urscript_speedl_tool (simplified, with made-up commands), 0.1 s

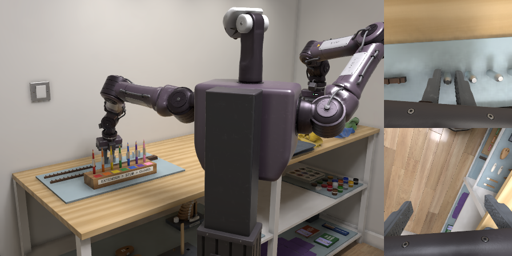R 486 342 1501, 0 100 0, -92 0 39, 110. L -392 595 1738, -13 97 21, 86 0 51, 20. Base. Camera 621, 0 24 97, 100 0 0

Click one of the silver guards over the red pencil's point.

right: speedl(in_tool([0.000, 0.000, 0.000, 0.00, 0.00, 0.00]), a=5)
right: rq_move(0)
left: speedl(in_tool([0.000, 0.000, 0.000, 0.00, 0.00, 0.00]), a=5)
left: rq_move(255)
set_base([0.000, 0.000, 0.00])
